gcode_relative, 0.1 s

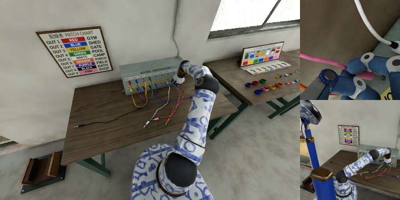R 658 -303 51, 29 -2 -96, 96 0 29, 14, tips 0 28 101, 8 0 130, -8 0 130. Base. Camera 15 128 705, 63 -19 -75, -29 -96 0

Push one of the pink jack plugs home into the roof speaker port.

G91 G1 X2.5 Y0.8 Z0.6 A0.0 B0.0 C0.0 S10.6
